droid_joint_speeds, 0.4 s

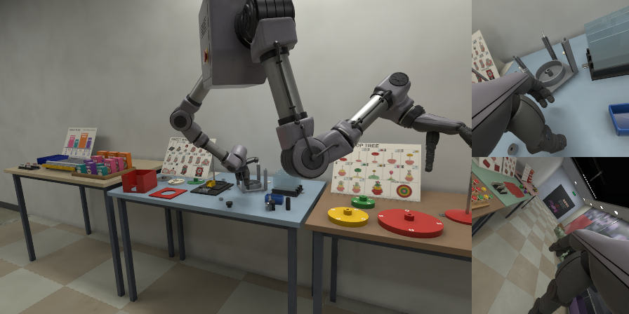R joints 5 12 122 146 92 -150, 480 -354 353, 5 -39 -92, 70 -64 31, 96, tips 15 -12 123, 26 105 124, 5 106 125, -16 106 122, -40 102 103. L joints -43 20 93 -33 -47 118, 156 477 88, 15 -2 -99, -21 -98 -1, 59, tips 15 -10 124, 24 -83 125, 5 -84 125, -11 -40 66, -27 -37 60. Torso joints 694. Base. Camera -197 -901 524, 21 96 -20, 98 -22 -4

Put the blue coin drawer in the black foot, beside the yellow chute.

[0.00, 0.00, 0.00, 0.00, 0.00, 0.00, 0.00, 0.000, 0.000, 0.000, 0.000, 0.000, 0.000, 0.000, 0.000, 0.000, 0.000, 0.000, 0.000, 0.000, 0.000, 0.000, 0.33, -0.18, 0.02, 0.13, 0.26, -1.07, 0.39, 0.000, 0.000, 0.000, 0.000, 0.000, 0.000, 0.000, 0.000, 0.000, 0.000, 0.000, 0.000, 0.000, 0.000, 0.000, 0.000, 0.000, 0.000, 0.000]
